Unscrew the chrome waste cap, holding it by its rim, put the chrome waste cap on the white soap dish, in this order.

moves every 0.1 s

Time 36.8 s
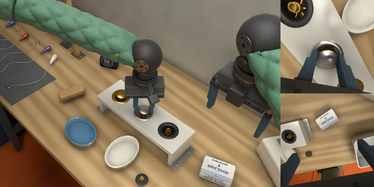C547 R559635358500600500573500432110e595634251 L510681403500600500401500486036e389594424

L499498500500443500500e511482488
L499498500500443500500
L499498500501446500500
L499497500501457500500
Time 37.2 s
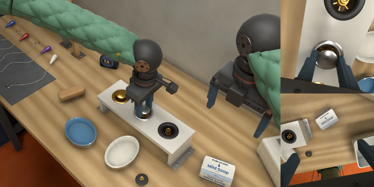C547 R559635358500600500573500432110e595634251 L510681403500600500441500419036e391585418

L499496500500473500500
L499496500500487500500
hold
hold
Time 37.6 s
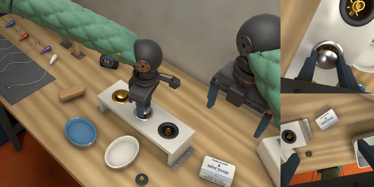C547 R559635358500600500573500432110e595634251 L510681403500600500456500410036e392582416

L499497500500500500511
L499498500500501500500
L499499500501508500500
L499500500500519500500e506510506
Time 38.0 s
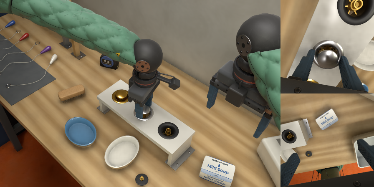C547 R559635358500600500573500432110e595634251 L510681403500600501449500414047e391582416

L499500499500535500500
L499499499500548500500
L499499500500555500500
L499498500500557500500e502526515
